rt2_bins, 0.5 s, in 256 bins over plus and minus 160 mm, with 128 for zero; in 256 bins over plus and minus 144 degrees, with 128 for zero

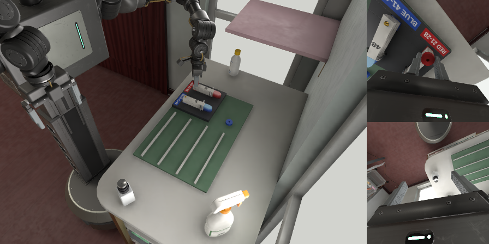R 340 -160 404, 0 0 -100, 0 100 0, 110. L 348 498 76, 1 0 -100, -63 78 0, 31. Base. Camera 908 -328 952, -39 51 -77, 78 63 2

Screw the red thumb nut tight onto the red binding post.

0 128 128 128 128 128 128 0 128 128 128 128 128 73 255 128 128 128
